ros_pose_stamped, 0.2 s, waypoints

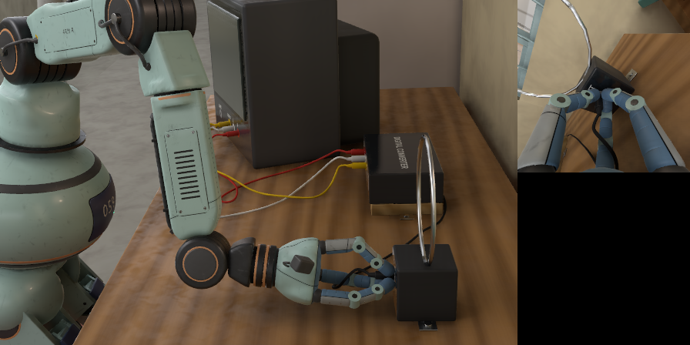R 549 -373 46, 99 -2 -14, -14 -5 -99, 4, tips 0 -15 146, 8 0 147, -3 7 148. Base. Camera 480 -1315 569, -9 93 -35, 100 8 -6
pose: {position: {x: 0.5485, y: -0.3734, z: 0.0464}, orientation: {x: -0.544, y: 0.524, z: -0.481, w: 0.445}}
gripper: {position: 0.0040}
thumb: {thumb_x: 0.0000, thumb_y: -0.0150, thumb_z: 0.1455}
index: {index_x: 0.0079, index_y: 0.0002, index_z: 0.1472}
middle: {middle_x: -0.0025, middle_y: 0.0066, middle_z: 0.1480}
base: {forward: 0.0000, left: 0.0000, turn_left: 0.000}

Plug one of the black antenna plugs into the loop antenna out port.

pose: {position: {x: 0.5539, y: -0.3705, z: 0.0464}, orientation: {x: -0.545, y: 0.523, z: -0.479, w: 0.446}}
gripper: {position: 0.0082}
thumb: {thumb_x: 0.0000, thumb_y: 0.0016, thumb_z: 0.1364}
index: {index_x: -0.0183, index_y: -0.0108, index_z: 0.1276}
middle: {middle_x: 0.0194, middle_y: -0.0113, middle_z: 0.1274}
